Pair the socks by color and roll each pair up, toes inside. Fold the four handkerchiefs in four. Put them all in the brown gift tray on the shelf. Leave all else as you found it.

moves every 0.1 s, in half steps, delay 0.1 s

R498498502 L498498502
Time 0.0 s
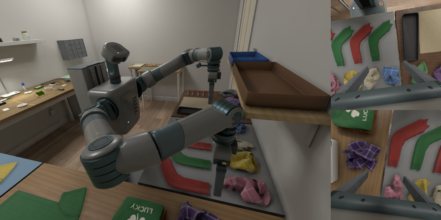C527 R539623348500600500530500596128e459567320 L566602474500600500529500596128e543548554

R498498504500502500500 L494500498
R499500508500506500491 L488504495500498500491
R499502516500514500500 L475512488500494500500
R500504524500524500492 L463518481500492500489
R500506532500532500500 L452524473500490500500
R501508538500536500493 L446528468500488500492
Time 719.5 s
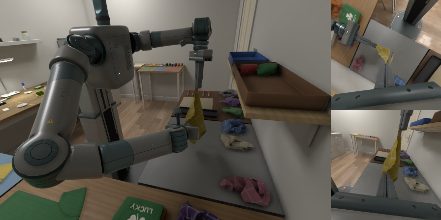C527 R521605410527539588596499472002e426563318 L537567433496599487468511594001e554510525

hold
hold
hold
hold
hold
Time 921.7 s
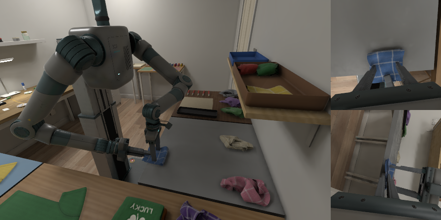C527 R472653415596526496526403499007e335592407 L479653413500600500477500403072e524578485

hold
hold
hold
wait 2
L498500506
L498494506502500500490
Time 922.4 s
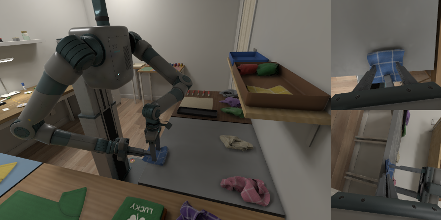C527 R472653415597526496526403499003e335592407 L479653413500600500477500403072e524578485

L498488504502500500490
L500484502500498500490
L504484500500500500490
L506490500500500500462
L508494497
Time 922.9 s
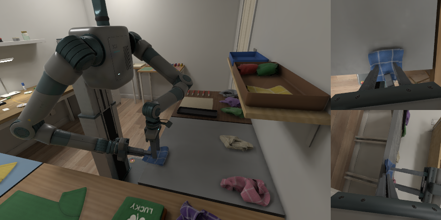C527 R472653415597526496526403499003e335592407 L480651413500600500477500403023e524577484

L508496497500500500484
L510498497
L514500497
L520506497
L526512494
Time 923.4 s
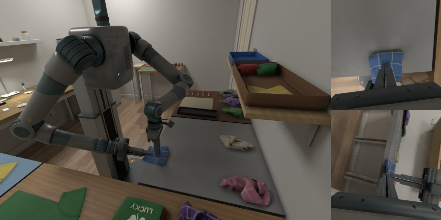C527 R472653415597526496526403499003e335592407 L483651412500600501477501403004e525576485

L529512492
L531510492
L533506492500500498497
L533502492
L533500492500500498507
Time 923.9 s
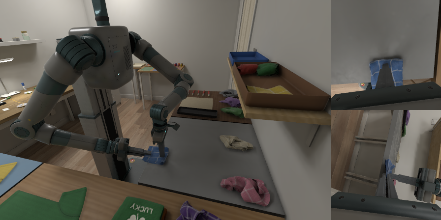C527 R472653415597526496526403499003e335592407 L489653410500600501477501403000e526575485

L526500492
hold
L506500500498500500497
L500500502
L498500502498500500507
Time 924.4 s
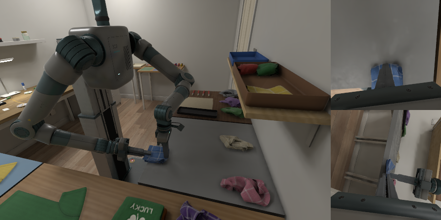C527 R472653415597526496526403499003e335592407 L493653409500600500477500403000e527574485

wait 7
L500502502
hold
hold
hold
hold
L498502502500498500510
L500500502
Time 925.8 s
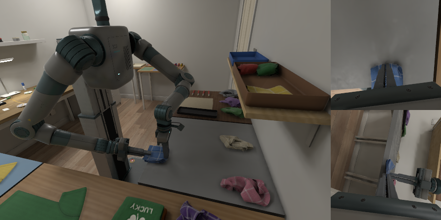C527 R472653415597526496526403499003e335592407 L493653409500600500477500403006e527575486

L500500500500500498515
hold
L500502500500500500514
hold
L500500500500500500515
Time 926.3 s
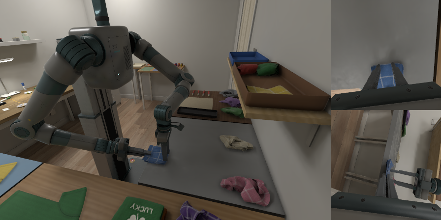C527 R472653415597526496526403499003e335592407 L493653408500600500477500403041e527574485

hold
L500502502500500498514
L500502502
L500502502500500500514
hold
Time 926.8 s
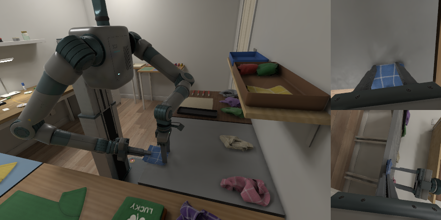C527 R472653415597526496526403499003e335592407 L493653408500600500477500403070e527574485

L500502500500498500515
hold
L500502500500498498505
hold
hold
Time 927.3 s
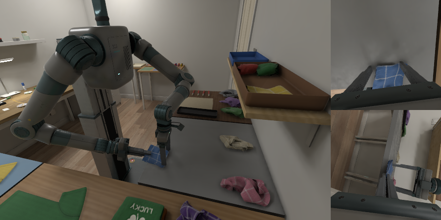C527 R472653415597526496526403499003e335592407 L493653408500600500477500403102e527575485

hold
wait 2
L502488502
L504474506502500500496
R498500502500498502500 L511454517502502500500
L516440533500506500489
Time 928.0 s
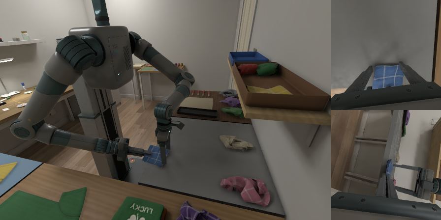C527 R472653415597526496526403499003e335592407 L494649409500600501477501403098e528573486

L528436556500510500500
L539440575500512500490
L546446587502514500500
R498500504 L548448589502516500492
R500494506500496500500 L550452585502520500500
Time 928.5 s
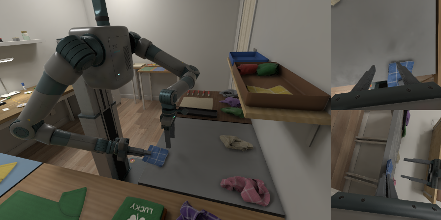C527 R472653415596526497526403499003e335591407 L502636424500600500468500405070e539565500

R505486508500492498500 L553460574500524500494
R515470511500484498500 L558470558500530500500
R523452516500478496500 L561478544502536500495
R531436520500470496500 L565484533502540500500
R538430523500464496500 L566488527502542500496
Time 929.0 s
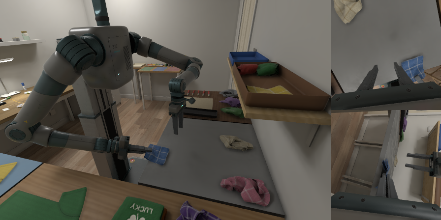C527 R475646418596525509525403502003e336591397 L515630437501600500446501416059e546556515

R540426523500460498500 L568488525500542500500
R542426521500460498500 L570486525500542500495e519456537
R543428515500460498500 L568486525500542500500
R545430513500460500500 L568486525500542500496
R547430511500460500500 L566490523500544500500
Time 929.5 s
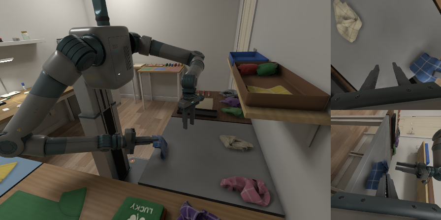C527 R485630421590524537522403509003e347591371 L530627442501600501422501437046e550547523

R547430509500460502500 L565492517500544500500
R549428509498460502500 L561498512500544500500
R549428507498462502500 L558500504500542500496
R553426506496466502500 L556504496500542500500
R554424504496472504500 L554506494500542500500
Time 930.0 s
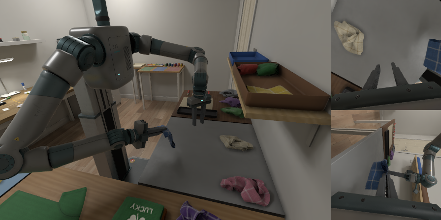C527 R496615423575526561520403516003e372585341 L545627444500600501406500466042e551542527

R558418504496476504500 L552508492500544500500
R560414504494480504500 L552508492500544500496
R562412504494482504500 L551508490500544500500
R562412504494484504500 L551508490498542500500
R562412502494486504500 L551508490498540498500
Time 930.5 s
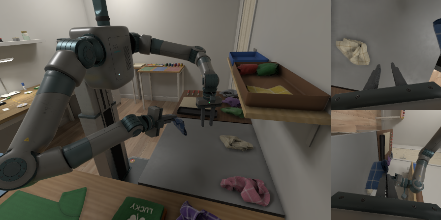C527 R510597423563532571521405523003e396582330 L556629442500600501400500499038e551541523

R558416500492488505500 L546508493500538498500
R540440501 L530504496500526498500
R518468503
R502490502500500500500
hold
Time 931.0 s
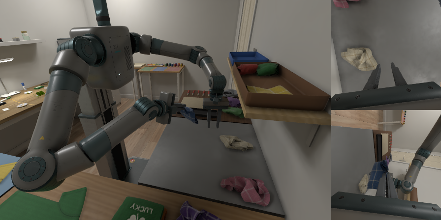C527 R518586423559535573522406527003e410581328 L563631440500600501401500517038e551541521

hold
hold
hold
hold
R518466501496500502500 L504500504500506500500
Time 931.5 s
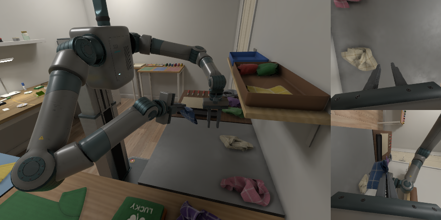C527 R518586422559535573522406527003e409581328 L563631440501600501401500517038e551541522

R540434497492498505500 L508502503498510502500
R556410494490498507500 L510502501
R560406494491498509500 L506502502
R556406494491500509500
R552404494489502509500
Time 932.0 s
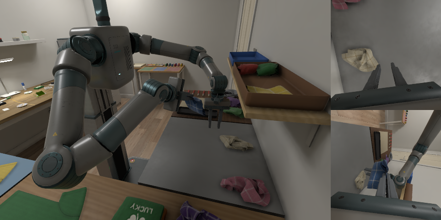C527 R529569421556543571527409533003e430575326 L564631440499600500402499521038e551541522

R550404494487506509500
R550402492487508509500
R548402493487510511500
R547402491487512511500
R547404491487514513500
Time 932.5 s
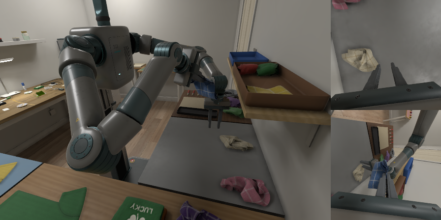C527 R541548419556554563536416540003e455561326 L564631440500600500402500521038e551541522

R545406489485518513500
R545408489485524515500
R545408487485528517500
R545410487485530517500
R545414485485530517500
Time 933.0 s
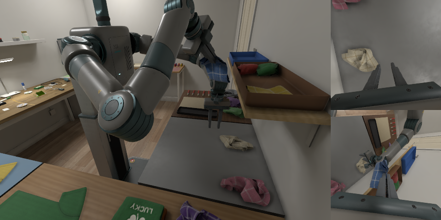C527 R551528415558567547553426540003e476538331 L564631440500600500402500521038e551541522

R543420485487532517500
R539430485489534517500
R537444487491536515500
R535456487493536513500e534420532 Le500502494
R533466488495538512500e522418525
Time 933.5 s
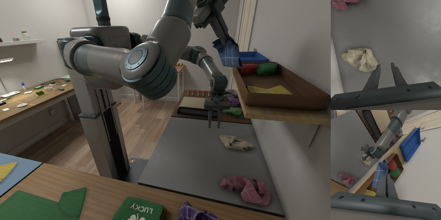C527 R561514412558577526571436530003e489517340 L564631440500600500402500521038e551541522

R531470486497538512500e514414521
R531472486497538510500e510416521
R531472488497536510500e508418524
R531472488497536510500e508418529
R531472488499536512500e508420533
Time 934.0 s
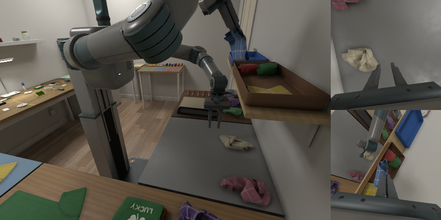C527 R568508409555583507582444509003e491497345 L564631440500600500402500521038e551541522

R529474488499534510500e509426535
R525478490499530508500e511444535
R518484493498522506500e508458529
R510488495498516504500e506472522
Re503484512
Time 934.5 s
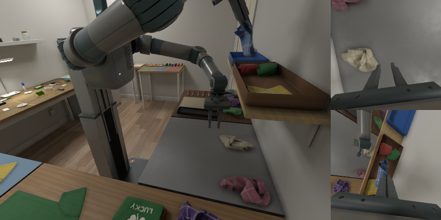C527 R574504406550587495586450492003e492484351 L564631440500600500402500521038e551541522

hold
hold
R498498502
hold
hold
hold
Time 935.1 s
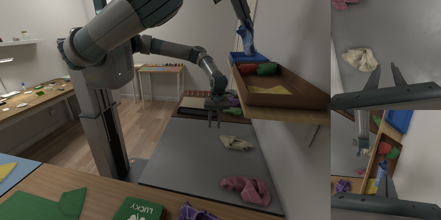C527 R574503406550587494586450491003e492483352 L564631440500600500402500521038e551541522

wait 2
R504500498
R512502495
R527508490
R539510487
R547514485
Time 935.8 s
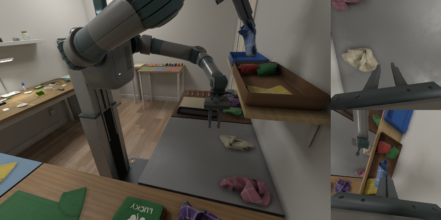C527 R577504405549587494586450491003e493484352 L564631440500600500402500521038e551541522

R549514482
R551514480
R551514482
R551514482
R549516482
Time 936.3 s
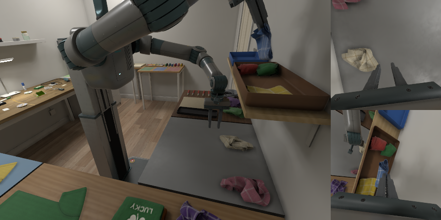C527 R589508401549587495586451491003e497486356 L564631440500600500402500521038e551541522

R545520483500500500500
R541528485
R537536487500500502500
R533542490
R533544492500500502500
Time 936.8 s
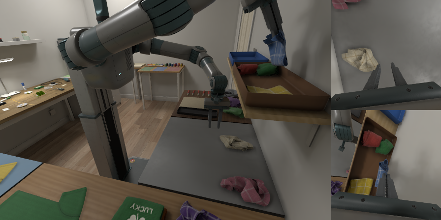C527 R600514397548587495587452491003e501490360 L564631440500600500402500521038e551541522

R531544492500500502500
R526544492502502504500
R518544495502502504500
R506542498500500506500
R494542502501500508500
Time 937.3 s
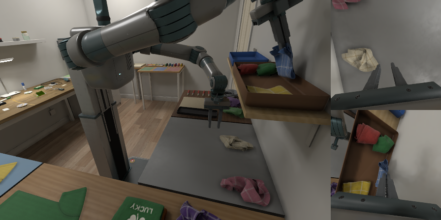C527 R606525395546589495588454490003e503495363 L564631440500600500402500521038e551541522

R482542505501500510500
R471542508501500510500
R463542511501500512500
R459544511501500512500
R459544511503500514500
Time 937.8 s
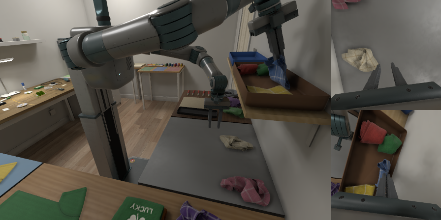C527 R602535396539592496591461490003e503499361 L564631440500600500402500521038e551541522

R459542511503500512500
R459540513501500512500
R459540513501500512500
R461538513501500514500
R463534511501500514500
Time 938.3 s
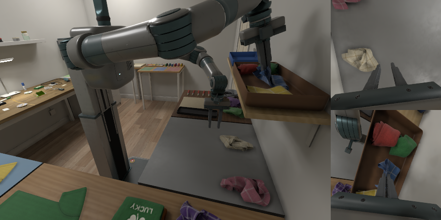C527 R593544399531595497595469490003e502504358 L564631440500600500402500521038e551541522

R471528508501500512500
R478518506503500508500
R486508503
R492502503500500502500
hold
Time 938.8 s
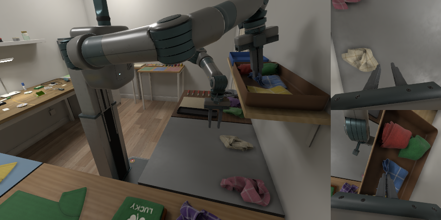C527 R588549400524597498596476489003e502506357 L564631440500600500402500521038e551541522

hold
hold
hold
hold
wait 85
R496498500500500502510
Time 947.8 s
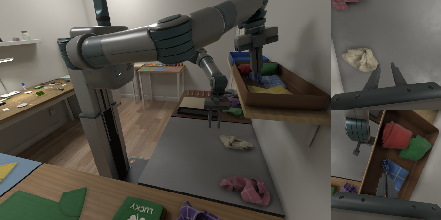C527 R588549400524597497596476490003e502506358 L564631440500600500402500521038e551541522

R494498500500500504507
R492496503500500506500
R490494503500500506507
R488494503500500506500
R486494501501500508506
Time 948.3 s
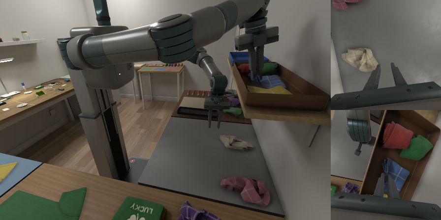C527 R587549400521598498597479490017e503505359 L564631440500600500402500521038e551541522

R486490503501500508500
R488486503503500510500
R488480503503500510500
R488476503501500510500
R490468503501500508500
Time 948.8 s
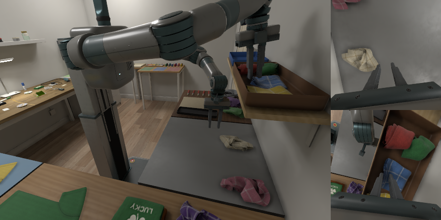C527 R585547400514599499598486489021e504503361 L564631440500600500402500521038e551541522

R494460500500500506505
R498450500e508460526
R500442500500500500505e504450524
R502434500498500496500e499450520
R502432502497500492506e497460514
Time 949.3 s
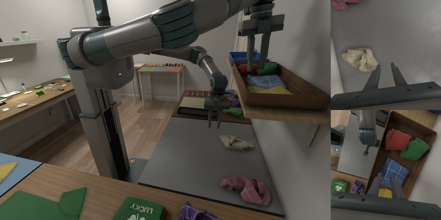C527 R585537400510599499599490489031e504494365 L564631440500600500402500521038e551541522

R500434504499500488500e496468506
R500436504499500486503e492470501
R500448502499500488500
R500460500499500490500
hold
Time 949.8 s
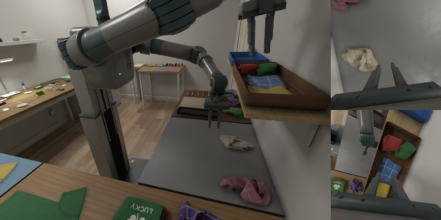C527 R586524401518598498598482490040e503488365 L564631440500600500402500521038e551541522

R498490500
hold
hold
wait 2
R494496502
hold
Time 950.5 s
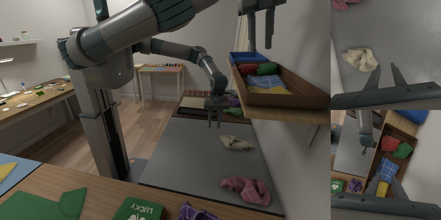C527 R586522401520598498597480489040e502487364 L564631440500600500402500521038e551541522

hold
hold
R486498501500502500500 L500500504500504500500
R472496498500504502500 L502504506500508500497
R448494496500510502500e478484472 L507510510500514500500
R427492495500514504500e465474460 L511516513500518498500
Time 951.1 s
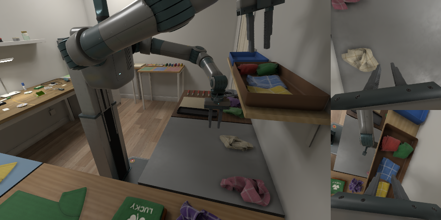C527 R583522401520598498597480488040e500486361 L565632441499600500403499524035e551541522

R407492493500516506500e450460449 L513520517500524498500
R395492491501518508500e450466449 L515522519500526498500
R393498490503518508500e450482445 L517522519500528500500
R395506487507516508500 L517524519500526500500
R405522483513512509500 L517524517500526500500
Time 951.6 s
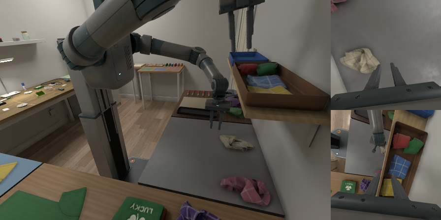C527 R563521399516599496596484475040e488480348 L568637445500600500409500541035e551543524

R412538476519508509503 L517522515500524498500
R418554470523502508500 L515520511500524498500
R421564468525500506500 L515518509500520498500
R423566467527498506500 L514518505500518498500
R426570469527498506503 L516516503500516498500
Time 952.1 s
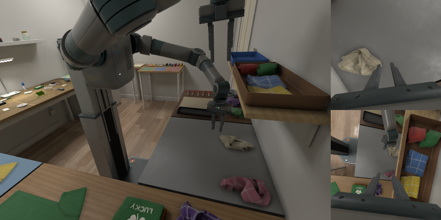C527 R544531392511599510595492470043e474491331 L572642447501600500418501557035e551545525

R432572473528498504500 L516516501498516498500
R438576476530498500500 L516516503498516498500
R449582482534498496500e412578442 L514516503498516498500
R455586487536500493500 L512516503500514498500
R461590491535500491500 L508514501500510500500
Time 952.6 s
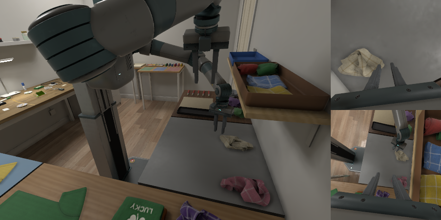C527 R532546387510595530596499470046e459505318 L576646447502600499425502566035e550547524

R463590493537500489503 L506514502500506500500
R466592494537500489500 L502514502
R466592494537500487500 L500514502
R468590494537500487500 L500514502
R470590496537500487500 L500514502
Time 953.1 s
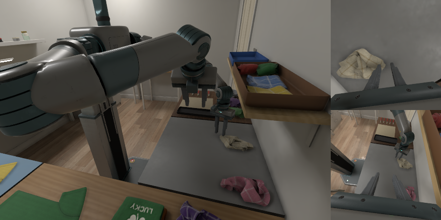C527 R523569384518580557596500471049e432525309 L577650447502600499428502569035e549549522

R474588500537500487500 L500512502
R478588506537500487504e448550500 L498512502
R484586507539502487500 L498508502
R487586509539502489500 L498506502
R487584509539500489500
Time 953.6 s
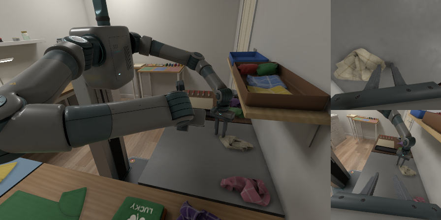C527 R518589384524558578595500470053e420537309 L577653447502600499428502569035e549551521

R487582511537500487500
R489578511535500487500
R489572511531500488503
R491554509523500490500
R492536507516500493500
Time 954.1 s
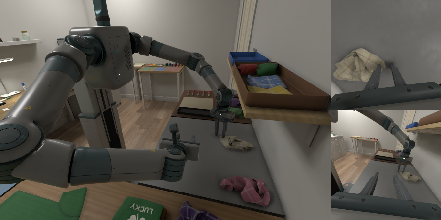C527 R516607386528532591596500470056e419554314 L577653447502600499428502569035e549551521

R496516504508500497500
R498506504504500500500
hold
hold
hold
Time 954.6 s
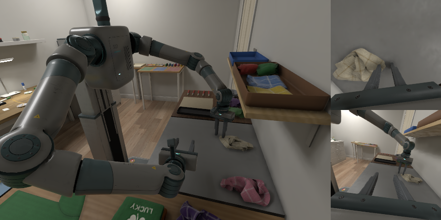C527 R516611386529526592595500470056e419557315 L577653447502600499428502569035e549551521

hold
hold
R500498504
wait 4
L498500502
L498504502
L498506502
L500506502
